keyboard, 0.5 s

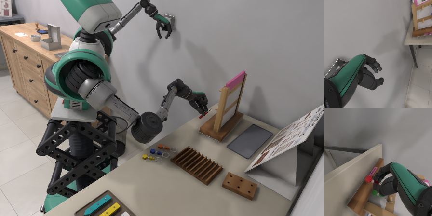R 260 665 1071, 62 68 -40, 49 7 87, 7, tips 15 36 124, 24 58 125, 7 58 125, -10 43 56, -22 42 50. L 35 407 1512, 7 100 -1, -99 6 -10, 21, tips 15 -29 124, 24 -65 125, 7 -65 125, -10 -40 66, -22 -39 59. Base. Camera 738, 3 52 85, 100 -6 0

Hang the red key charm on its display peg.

R> d70 r15 w62 k10 e5 l20 x7 L> x1
